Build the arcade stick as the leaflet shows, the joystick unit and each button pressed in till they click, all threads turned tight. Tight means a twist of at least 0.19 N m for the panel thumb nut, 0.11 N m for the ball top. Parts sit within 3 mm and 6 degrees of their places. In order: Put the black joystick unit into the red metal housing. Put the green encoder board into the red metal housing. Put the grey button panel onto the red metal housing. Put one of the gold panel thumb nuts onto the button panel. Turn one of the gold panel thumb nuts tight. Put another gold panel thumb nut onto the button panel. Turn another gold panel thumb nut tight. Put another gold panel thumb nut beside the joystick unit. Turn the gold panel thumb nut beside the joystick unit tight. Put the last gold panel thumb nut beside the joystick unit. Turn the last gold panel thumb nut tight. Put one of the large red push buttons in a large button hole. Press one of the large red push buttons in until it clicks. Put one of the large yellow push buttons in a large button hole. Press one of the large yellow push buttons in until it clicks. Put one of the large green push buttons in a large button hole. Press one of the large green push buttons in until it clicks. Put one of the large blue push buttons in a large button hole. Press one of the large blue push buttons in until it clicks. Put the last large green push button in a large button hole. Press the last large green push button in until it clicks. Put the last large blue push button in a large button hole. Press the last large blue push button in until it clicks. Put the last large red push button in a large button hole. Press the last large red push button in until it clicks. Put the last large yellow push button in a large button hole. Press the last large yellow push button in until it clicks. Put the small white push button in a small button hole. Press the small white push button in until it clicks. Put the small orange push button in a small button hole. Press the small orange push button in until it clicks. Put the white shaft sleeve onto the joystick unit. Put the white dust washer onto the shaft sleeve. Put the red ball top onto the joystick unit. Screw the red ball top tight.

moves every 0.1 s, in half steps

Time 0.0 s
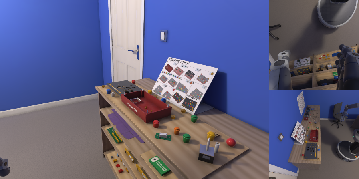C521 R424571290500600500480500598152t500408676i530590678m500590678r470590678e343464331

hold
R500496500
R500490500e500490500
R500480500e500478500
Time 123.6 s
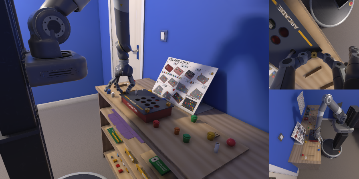C521 R483593487500600500405500530016t500479675i530613666m500519677r470612666e476432449

R500498500500612500500i500492505r500492505
R500498500500612500500i500492505r500492505
R501498502500612500500r500492504
R503498501499612498500i500493504r500492504
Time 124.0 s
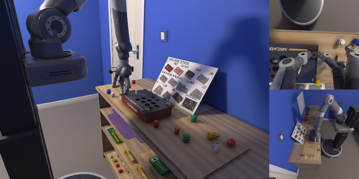C521 R483593487500600500462500592016t500479675i530605671m500519677r470602672e470431454

R502498499499612498500r500493504
R502498499500612500500
R502498499500612500500i500497501r500495503
R503498498500612500500e463500524
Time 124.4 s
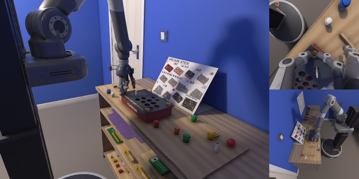C521 R483593487500600500546500589016t500479675i530599675m500519677r470596676e463431459

R503500498500610500500i500497501
R503498498498594501500i500496502
R502498496498570501500t500519492i500497501m500472487
R502500496499540498500t500507498i500501500m500490497
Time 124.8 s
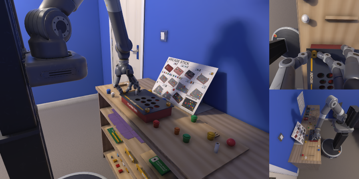C521 R483593487500600500590500543017t500479675i530595676m500519677r470595676e457431463

R502498496499514498500t500499500i500503499m500501500r500501500
Rt500498500m500502500
R501500497500494500500t500497500m500503500
R499500498500470500500t500497500m500504500r500499500
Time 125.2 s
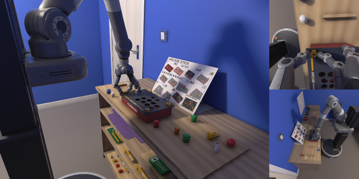C521 R484592487500600500590499544023t500475676i530599675m500522678r470596676e456431464

R499500498498440501500t500494499i500512493m500506500r500514492
R500498500498412501500t500495500i500519488r500517491
R500498500501394502500t500497500i500520487r500517490
R500498500501388502500i500513490r500514490
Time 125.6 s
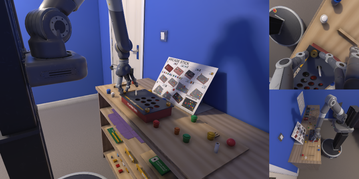C521 R484592487500600500540500592033t500471676i530619662m500527678r470613667e461431460

R499500498500386500500i500508493r500511491
R500500500500388500500r500511491
R500500500500388500500r500505496
R500500500500388500500r500503497
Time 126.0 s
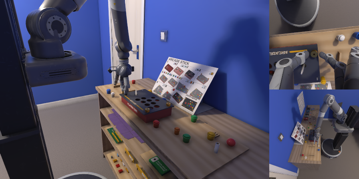C521 R484592487500600500455500589033t500471676i530620661m500527678r470623659e468431455

R499500498500388500500i500505496
R500500500500388500500
R500500500500388500500i500504496
R500500500500388500500
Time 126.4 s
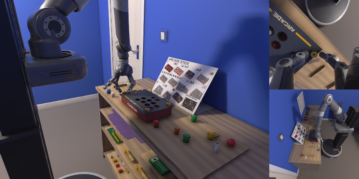C521 R483592487500600500402500522033t500471676i530624658m500527678r470624657e475432450

R500502500500390500500t500504500i500501499m500496500
R502502499500408500500t500505500
R500502500500430500500m500496500
R500500500500462500500t500505500m500496500
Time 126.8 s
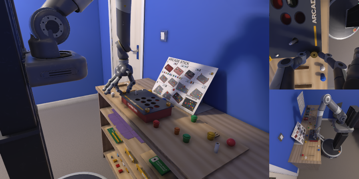C521 R483593487500600500409500459025t500475676i530625657m500523678r470624657e481434446

R500500500500488500500t500505500m500496500
Rm500496500
Rt500501500m500499500
R499500498501506502500t500509497i500496503m500486495r500497503
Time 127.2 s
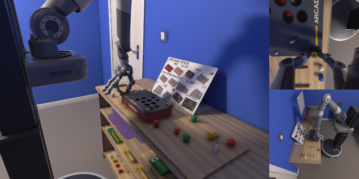C521 R484593487500600500409500458020t500477676i530625657m500521678r470624657e481434445

R499500498500530500500t500518492i500493506m500472487r500493506
R500500500500558500500t500525488i500493506m500464481r500493506
R498500501500586500500t500524489i500492506r500492506e471492522
R500498500500606500500t500524489i500492506m500464482r500492506
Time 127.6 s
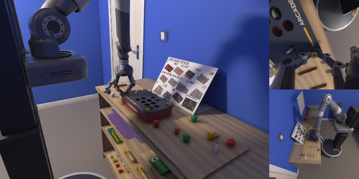C521 R483593487500600500400500509016t500479675i530615664m500519677r470616664e478433448

R500498500500612500500i500492506r500492506
R500498500500612500500i500492505r500492505
R500498500500612500500i500492505r500492505
R500500500500612500500i500492505r500492504
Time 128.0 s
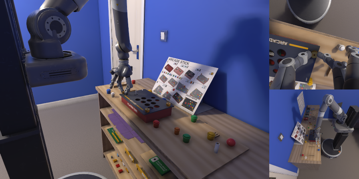C521 R483593487500600500443500582016t500479675i530606671m500519677r470606671e471432453

R500498500500612500500i500492505r500492504
R502498499500612500500i500493504r500493504
R502500499498612501500i500496502r500493503
R502498499498612501500
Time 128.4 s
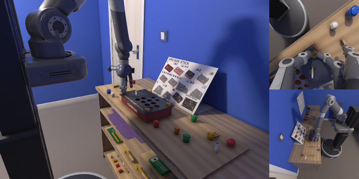C521 R483593487499600500526500597016t500479675i530598675m500519677r470597675e465431457

R502498499499612498500
R502500499499610498500i500498500
R503500498500594500500e468502521
R503498498500570500500t500518493i500499500m500472488
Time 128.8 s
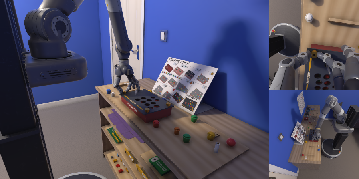C521 R483593487500600500586500551016t500479675i530596675m500519677r470595676e458431462

R502498496500538500500t500506498i500501500m500490497
R502500496500514500500t500499500i500502500m500501500
Rt500498500m500502500
R501500497498494501500t500498500m500503500
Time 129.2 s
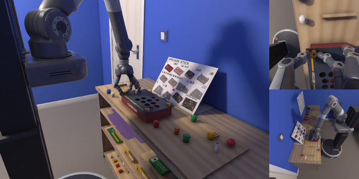C521 R484593487500600500592500540022t500476676i530598675m500521678r470595676e456431463

R499500498500468500500t500497500m500504500
R500500500500440500500t500495500i500513492m500505500r500514493
R500498500500414500500t500495500i500515491m500505500r500517491
R500498500500394500500i500516490r500517490
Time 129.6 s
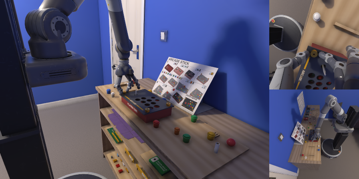C521 R484592487500600500559500580031t500472676i530611668m500526678r470608669e460431461

R498498501500386500500i500514490r500516489
R498498501500386500500i500510492r500513490
R499498498500388500500i500506494r500509493
R499500498500388500500i500504496
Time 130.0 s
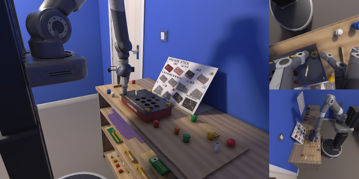C521 R483592487500600500475500597034t500471676i530620661m500527678r470624658e466431456

R500500500500388500500i500504496r500502498
R500500500500388500500i500503497
R500500500500388500500r500501499
R502502499500388500500r500504497
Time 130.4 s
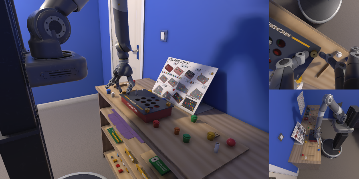C521 R483592487500600500410500543034t500471676i530619662m500527678r470622659e473432451

R502502499500388500500i500503497
R500502500500392500500t500504500i500506494m500497500r500501498
R500502500500408500500t500505500m500496500
R500500500500428500500t500505500m500496500
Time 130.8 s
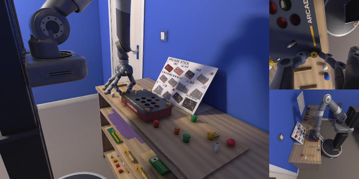C521 R483593487500600500405500468027t500474676i530618662m500525678r470624657e480434446

R500500500500460500500t500505500m500496500r500501500
Rt500505500m500496500
Rt500505500m500496500
Rt500499500m500496500
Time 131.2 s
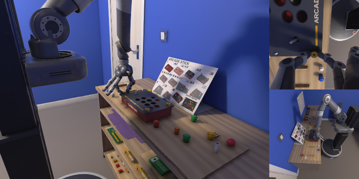C521 R483593487500600500409500458020t500478676i530619662m500521678r470625656e482434445

R499500498500506500500t500505498i500505495m500493498r500499501
R499500498500530500500t500515494i500502498m500479491r500496504
R500500500500558500500t500524489i500498501m500467483r500492507
R500500500500586500500t500526489i500495504m500465482r500491507e472492524
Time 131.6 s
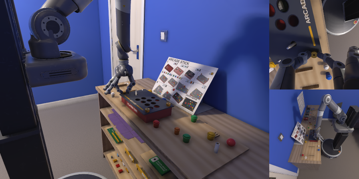C521 R483593487500600500401500488017t500479675i530614666m500519677r470620661e480434446

R500498500500604500500t500525489i500495504r500492507
R500498500500612500500i500497502r500492506
R500498500500614500500i500498502m500465482r500492505
R500498500500612500500i500498501r500492505
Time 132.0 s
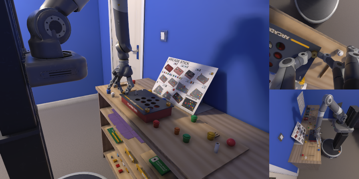C521 R483593487500600500426500568016t500480675i530610669m500519677r470609669e473432452

R500498500500612500500i500498501r500493504
R500498500500612500500r500492504
R500498500500612500500
R502498499500612500500r500493503
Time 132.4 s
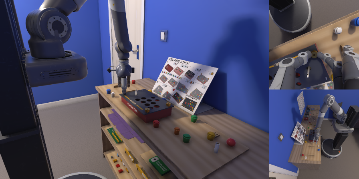C521 R483593487500600500505500600016t500479675i530603673m500519677r470600673e467431456

R502498499500612500500r500493503
R502498499498612501500
R502498499498608501500
R502498499499592498500
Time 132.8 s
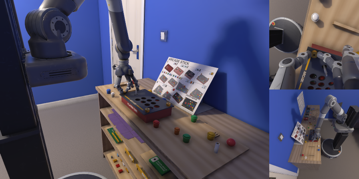C521 R483593487500600500577500563016t500479675i530603674m500519677r470595676e461431461

R503498498499572498500t500518493i500504498m500473488
R502498496500540500500t500506498i500502499m500490497
R502498496500514500500t500499500i500499500m500501500r500501500
Rt500498500i500498501m500502500
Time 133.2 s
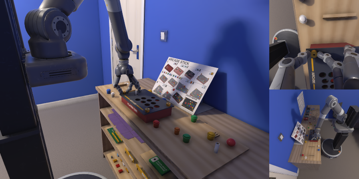C521 R484593487500600500592500540020t500477676i530603673m500520678r470595676e457431463

R501500497500494500500t500498500m500503500
R500500500500470500500t500497500i500497502m500504500
R500500500500440500500t500494499i500511493m500505500r500514492
R500498500500412500500t500495500i500516489r500519489
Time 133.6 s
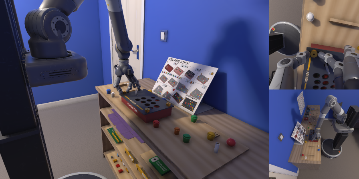C521 R484593487500600500574500567029t500473675i530607671m500525678r470603672e459431462

R497498499498394501500i500513491m500503500r500522486e521498485
R499498498498388501500i500507495r500516489
R500500500500386500500i500506495r500510492
R500500500500388500500
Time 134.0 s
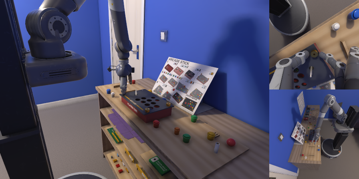C521 R484592487500600500497500600033t500471676i530618663m500527678r470622659e465431457

R500500500500388500500i500505496r500502498
R500500500500388500500i500505496r500505496
R500500500500388500500i500505496
R500500500501388502500r500503497
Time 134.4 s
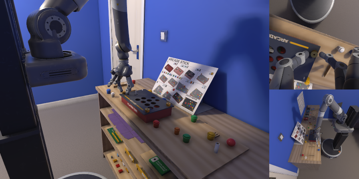C521 R483592487500600500421500561033t500471676i530623659m500527678r470625657e472431453

R500500500500388500500
R502500499500388500500e528506481
R499502498500392500500t500504500m500497500
R500502500500408500500t500505500m500496500
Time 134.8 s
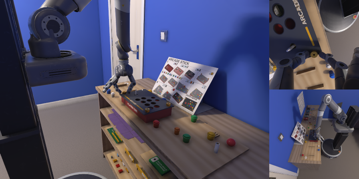C521 R483593487500600500402500482030t500472676i530624657m500526678r470625657e479433448

R500502500500428500500
R500500500500460500500t500505500m500496500
Rt500505500m500496500
Rt500505500m500496500
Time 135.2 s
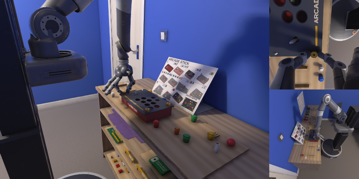C521 R483593487500600500409500457021t500477676i530624657m500521678r470625657e481434445

Rt500499500m500496500
R500500500500506500500t500505498i500499500m500493498r500499501
R500500500500530500500t500515494i500496504m500479491r500493506
R500500500500558500500t500524490i500493506m500468484
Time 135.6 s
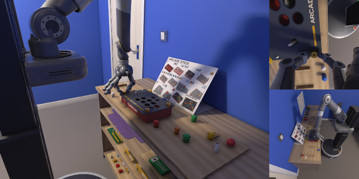C521 R483593487500600500404500473018t500478675i530622659m500519677r470621660e481434446

R500500500500586500500t500525489i500492506m500465482r500492506
R500498500500604500500t500525489i500492506m500465482r500492506
R498498501500610500500i500492506m500464482r500492506
R498500501500612500500i500492505r500492505
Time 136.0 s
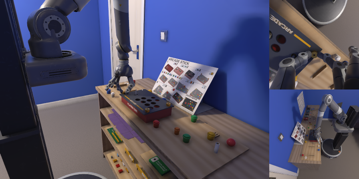C521 R483593487500600500413500550016t500479675i530612667m500519677r470612667e475432451

R500498500500612500500i500492505r500492505
R500498500500612500500i500492505r500492505
R500500500500614500500i500492505r500492505
R501498502500612500500i500492505r500492505
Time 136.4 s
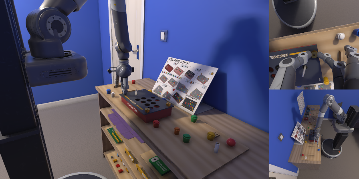C521 R483593487500600500483500599016t500480675i530602673m500519677r470602673e469431455

R503498501500612500500
R502500499500612500500
R502500499499612498500
R502500499497608499500e462502525
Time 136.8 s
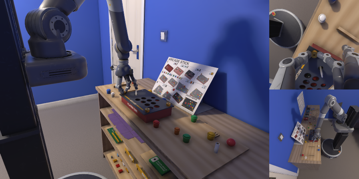C521 R483593487500600500564500577016t500479675i530598676m500519677r470598675e462431460

R503498498500592500500
R503498498500572500500t500518492m500472487
R502500496500540500500t500506498m500490497
R502500496500514500500t500499500m500501500
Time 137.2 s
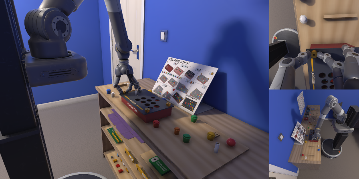C521 R483593487500600500591500541018t500478676i530598676m500519677r470598676e457432463

Rt500498500m500502500
R501500497500494500500t500498500m500503500
R499500498500470500500t500497500m500504500
R500498500498440501500t500494499i500513492m500506500r500513492
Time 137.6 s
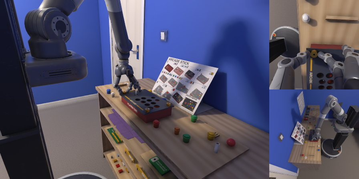C521 R484593487500600500584500554025t500475676i530598675m500523678r470598675e458431462

R500498500498412501500t500495500i500515491r500520487
R500498500500394500500i500516490r500520487
R500498500500388500500i500514490r500514489
R500498500500386500500i500510492r500508493
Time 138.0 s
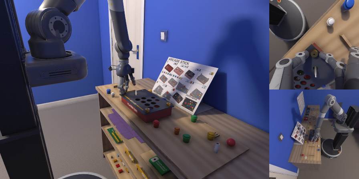C521 R484592487500600500519500598033t500471676i530618663m500527678r470620661e464431458

R500500500500388500500r500505496
R499500498500388500500i500505496
R499500498501388502500i500505496r500501499e528502481
R500500500501388502500
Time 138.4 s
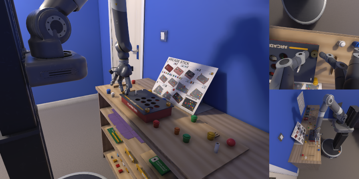C521 R483592487500600500437500577033t500471676i530624658m500527678r470624658e470431454

R500500500500388500500
R500502500500388500500r500501499
R500502500500388500500
R500502500500390500500t500504500m500497500
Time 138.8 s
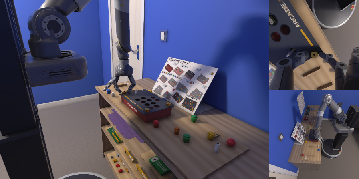C521 R483593487500600500400500501033t500471676i530623658m500527678r470624657e477433449

R500500500500406500500t500505500m500496500
R500500500500430500500
R500500500500462500500t500505500m500496500
Rt500505500m500496500
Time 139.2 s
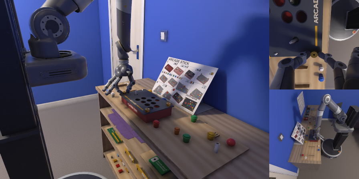C521 R483593487500600500410500457023t500476676i530623658m500523678r470624657e482434445

Rt500505500
Rt500499500m500496501
R499500498500506500500t500505498i500501499m500493498r500499501
R499502498500528500500t500515494i500498502m500479491r500494505
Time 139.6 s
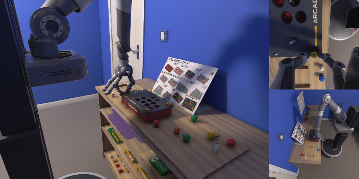C521 R483593487500600500407500462019t500477676i530623659m500520678r470624657e482434445

R500502500500558500500t500524489i500494505m500467483r500493506
R500500500500586500500t500525489i500491507m500466482r500492506
R500500500500604500500t500525489i500491507m500465482r500492506
R500498500500612500500i500494504r500492506
